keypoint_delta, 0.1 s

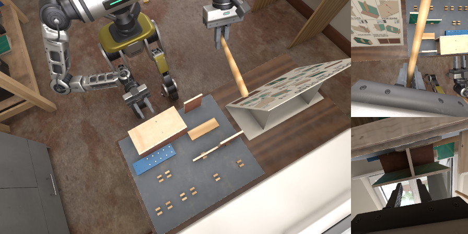R -163 703 279, 52 0 -86, 86 0 52, 36. L 123 492 437, 7 95 -31, -97 0 -23, 12. Base. Camera 806, -6 94 34, 100 6 0

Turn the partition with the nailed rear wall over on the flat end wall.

R509533503501501501500501501 L500499500512501503488501497 B500500500
